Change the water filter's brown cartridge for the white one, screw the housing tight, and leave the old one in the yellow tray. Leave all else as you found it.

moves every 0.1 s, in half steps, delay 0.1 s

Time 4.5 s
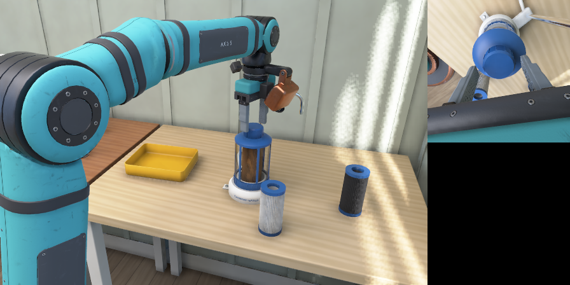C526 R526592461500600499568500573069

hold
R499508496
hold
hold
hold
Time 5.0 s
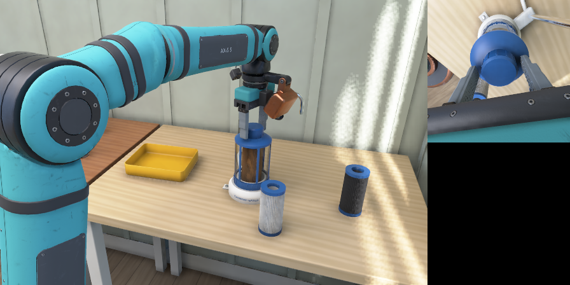C526 R526595461500600499568500573069

R499498499501500501460
R499496499501500501460
R499496499500500500460
R497496497500500500460
R497496497500494500490
R497496497500456500490
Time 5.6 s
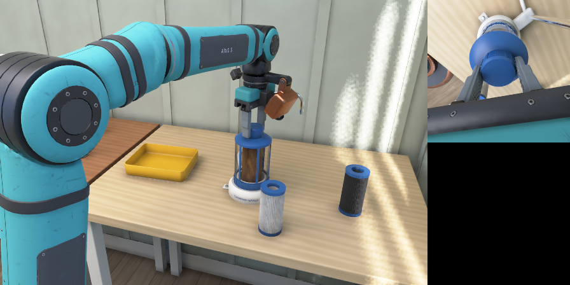C526 R526595461500600500568500573051

R499496499500410500490
R499496498500376500500
R499496498500360500500
R499496498500356500500
R498496498500358500500
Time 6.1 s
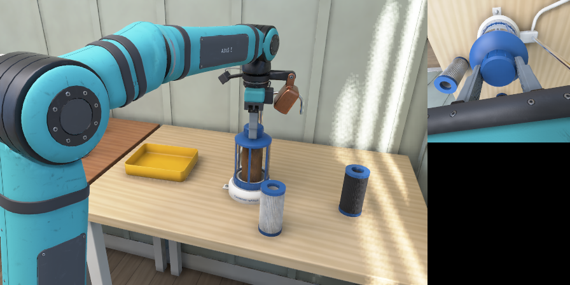C526 R526595461500600500506500600051

R498496498500358500500
R499496498500358500500
R499496497500358500500
R500496497500358500500
R497496497500358500500
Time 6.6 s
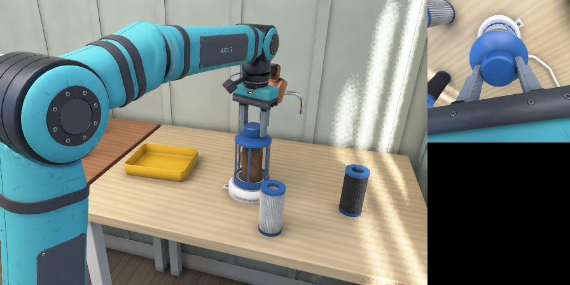C526 R526595461500600500418500557051

R498496497500358500500
R499496498500358500500
R498496498500358500500
R498496498500358500500
R499496497500358500500
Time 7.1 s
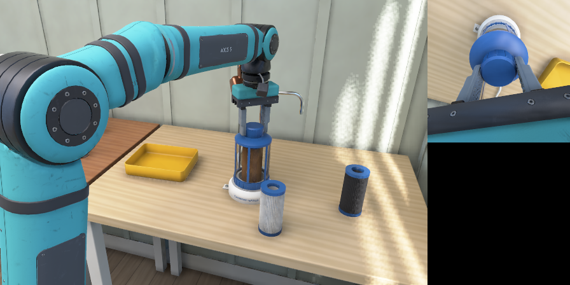C526 R526595461500600500408500460051

R499496497500358500500
R500496497500358500500
R499496498500358500500
R499496498500360500500
R500496498500360500500
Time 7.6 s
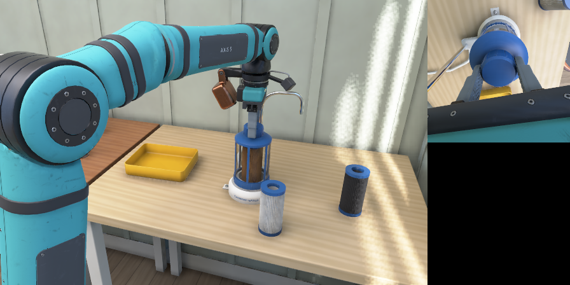C526 R526595461500600500486500401051

R498496498500366500500
R498496498500404500500
R499496497500446500500
hold
hold
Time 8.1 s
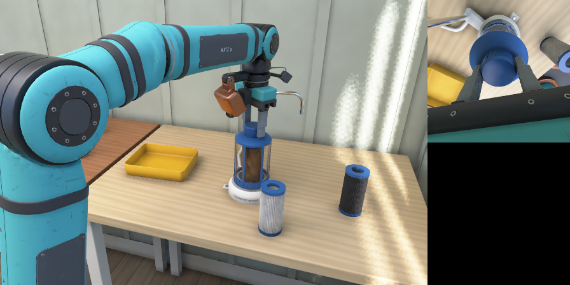C526 R526595461500600500555500416051

hold
hold
R499496497500544500512
R499496497500590500500
R499496497500626500500
R498498499500636500500
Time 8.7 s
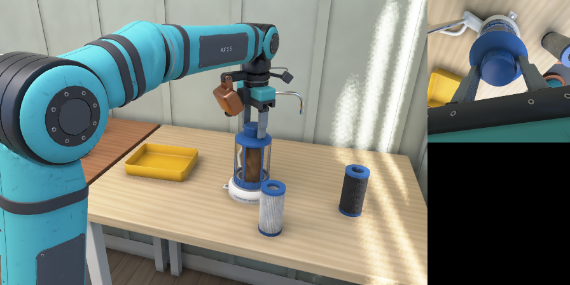C526 R526595461500600500538500408063

R498498498500640500500
R500498498500640500500
R500498498500640500500
R499498498500640500500
R499498498500640500500
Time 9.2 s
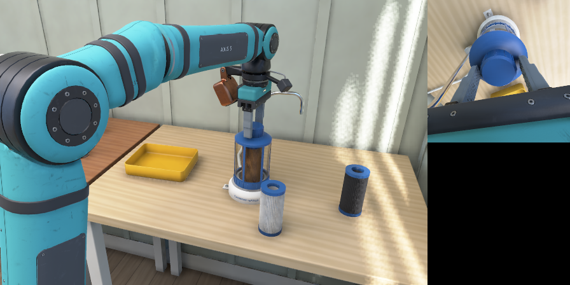C526 R526595461500600500444500417063

R500498497501640499500
R499498497503640499500
R499498497503640499500
R498496498500640500500
R500496498500640500500
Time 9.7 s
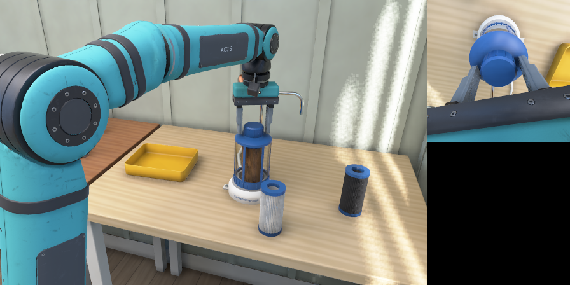C526 R526595461500600500400500504063

R500498498500640500500
R499498498500640500500
R499498498500640500500
R499498499500640500500
R498498499500640500500
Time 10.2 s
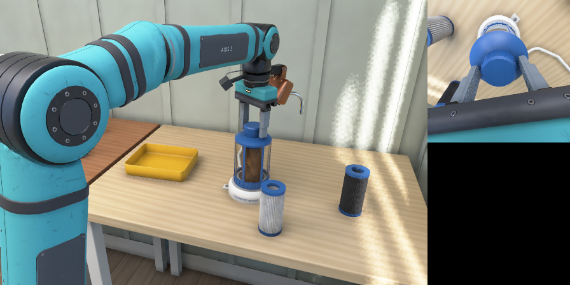C526 R526595461500600500450500586063

R499498497500642500500
R500496498500642500500
R500496498500640500500
R499496498500640500500
R499498498500640500500
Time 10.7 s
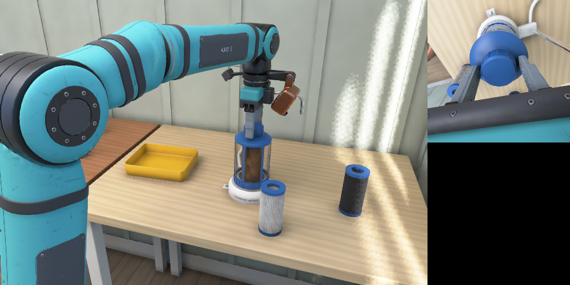C526 R526595461500600501547500588063

R499498498498640501500
R498498499499632502500
R499498497500596500500
R499498498500552500500
hold
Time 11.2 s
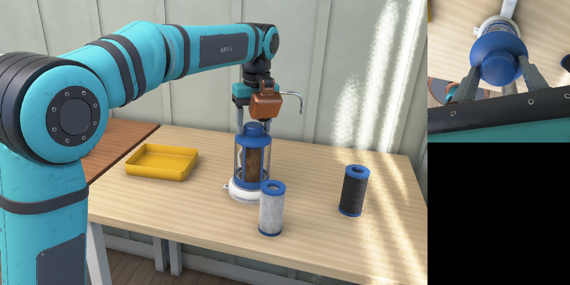C526 R526595461500600500599500514063

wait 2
R500498498500500500500
hold
R500498498500500500460
R500496498500500500460
R500496498500500500460
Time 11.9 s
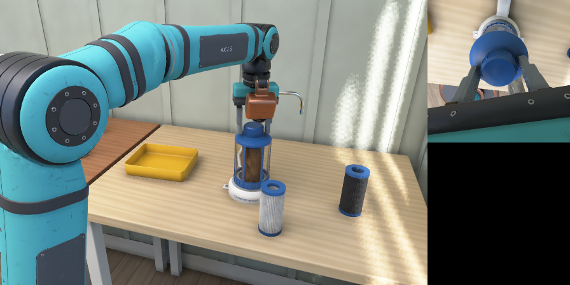C526 R526595461500600500600500506062

R498496498500500500490
R498496498500476500490
R500496498500434500490
R500496498500394500500
R500496498500370500500
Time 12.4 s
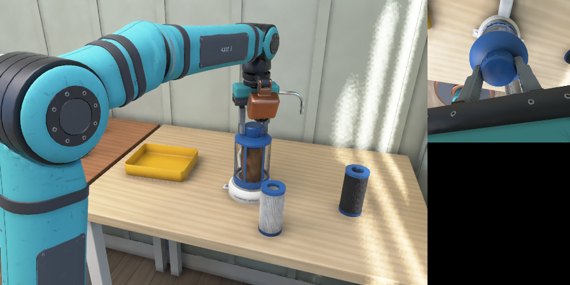C526 R526595461500600500598500518051

R499496497500362500500
R499496497500360500500
R499496499500360500500
R499496498500360500500
R499496498500360500500
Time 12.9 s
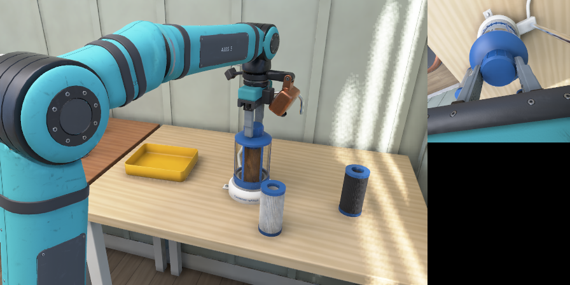C526 R526595461500600500541500591051

R500496498500360500500
R500496498500360500500
R498496498500360500500
R499496497500360500500
R499496497500360500500
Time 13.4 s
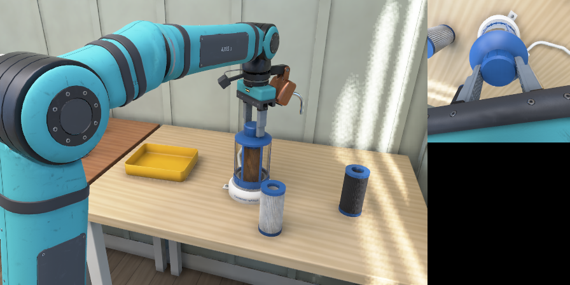C526 R526594461500600500445500583051

R500496497500360500500
R499496498500360500500
R499496498500360500500
R500496498500360500500
R500496498500358500500
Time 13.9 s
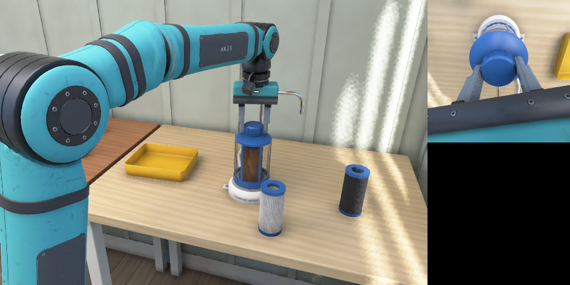C526 R526594461500600500400500498051

R498496498500358500500
R499496497500360500500
R500496497500360500500
R500496497500360500500
R501496497500360500500
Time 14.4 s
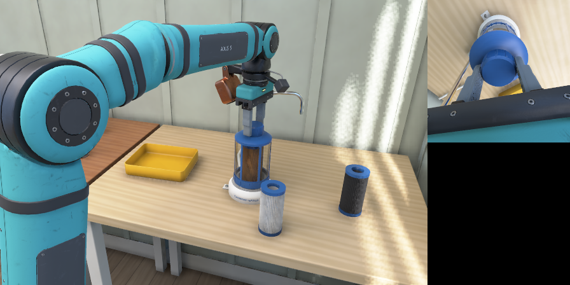C526 R526594461500600500449500414051

R499496498500360500500
R500496498500360500500
R500496498500384500500
R501496498500426500500
hold
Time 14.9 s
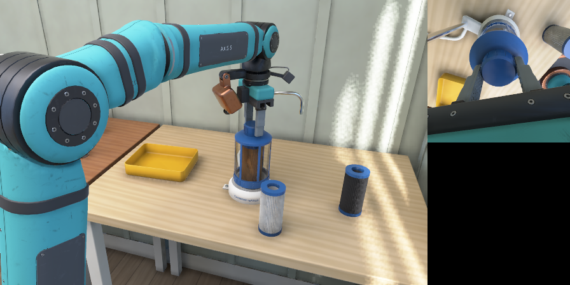C526 R526594461500600500543500410051

hold
hold
hold
R499496497500544500513
R499496497500590500500
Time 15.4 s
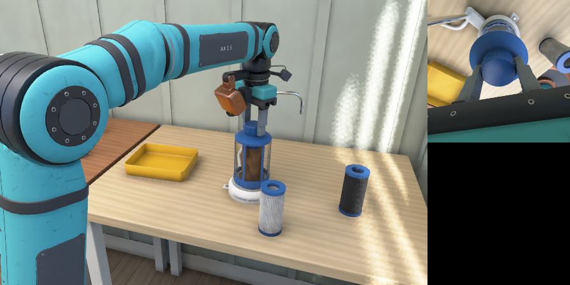C526 R526594461500600500556500417051

R499496497500626500500
R499498497500638500500
R498498498500640500500
R500498498500640500500
R500498498500640500500
